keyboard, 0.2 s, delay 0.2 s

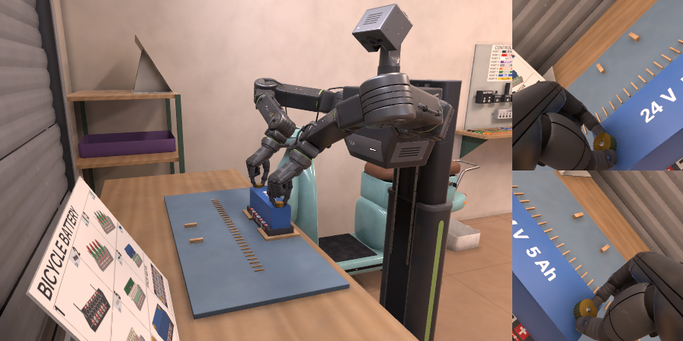R 5 348 1147, -1 100 0, -85 0 -52, 6, tips 16 27 104, 13 52 105, 5 37 53, -9 36 47, -18 35 42. L 62 349 972, 0 100 -1, 95 0 30, 8, tips 12 -25 104, 13 -54 105, 5 -38 53, -9 -36 47, -18 -35 43. Base. Camera 461, 0 26 97, 100 1 0

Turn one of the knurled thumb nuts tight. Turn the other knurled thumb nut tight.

R> d1 r5 s3 z2 thumb -2 -8 2 index -1 7 2 L> r1 s1 x8
